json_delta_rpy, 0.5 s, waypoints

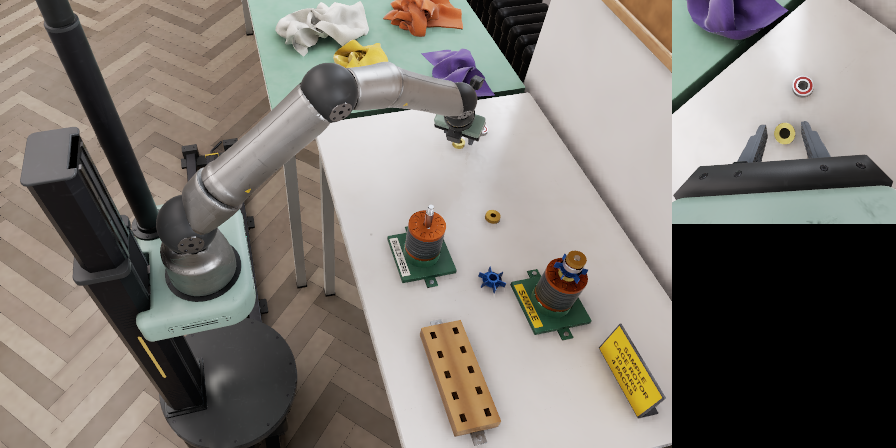R 714 217 29, 33 37 -87, 76 -65 0, 48. Base. Camera 176 -701 976, 14 60 -79, 97 -23 0

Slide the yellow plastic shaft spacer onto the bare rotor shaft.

{"arm": {"position": {"x": 0.1, "y": -0.4, "z": -12.0}, "rotation": {"roll": 0.5, "pitch": -0.1, "yaw": 0.0}}, "base": {"forward": 0.0, "left": 0.1, "turn_left": 0.0}}
